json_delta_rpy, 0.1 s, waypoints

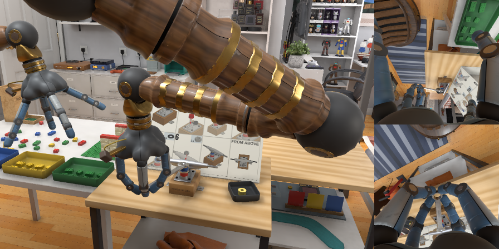R 408 -157 100, 8 -2 -100, 92 38 6, 17, tips 0 -16 177, 18 -1 178, 4 21 179, -19 1 178. L 496 156 199, 4 -27 -96, 61 77 -19, 195, tips 0 110 179, 144 0 159, 0 -110 179, -146 0 158. Base. Camera -274 -456 543, 91 25 -34, 27 -96 2

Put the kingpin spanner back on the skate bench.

{"right": {"position": {"x": -13.6, "y": -0.7, "z": -0.3}, "rotation": {"roll": -0.1, "pitch": -0.1, "yaw": 0.5}, "grip": 0.01, "thumb": {"thumb_x": 0.0, "thumb_y": 20.3, "thumb_z": -13.1}, "index": {"index_x": -14.7, "index_y": 1.4, "index_z": -7.8}, "middle": {"middle_x": -6.1, "middle_y": -34.5, "middle_z": -23.3}, "ring": {"ring_x": 32.5, "ring_y": 0.9, "ring_z": -22.3}}, "left": {"position": {"x": -0.4, "y": -0.5, "z": 0.2}, "index": {"index_x": 1.9, "index_y": 0.0, "index_z": -1.7}, "middle": {"middle_x": 0.0, "middle_y": 0.1, "middle_z": 0.1}, "ring": {"ring_x": 0.1, "ring_y": 0.0, "ring_z": 0.1}}, "base": {"forward": 0.0, "left": -0.3, "turn_left": 0.0}}
